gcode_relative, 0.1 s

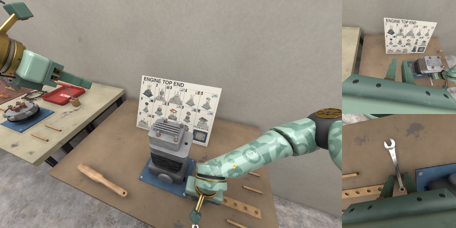R 328 -104 15, 1 1 -100, 28 96 1, 28. L 492 236 405, 59 -40 -70, -57 -82 0, 15. Base. Head 0 41. Camera 180 0 569, 75 0 -66, 0 -100 0

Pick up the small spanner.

T1 G91 G1 X-0.9 Y0.1 Z-1.0
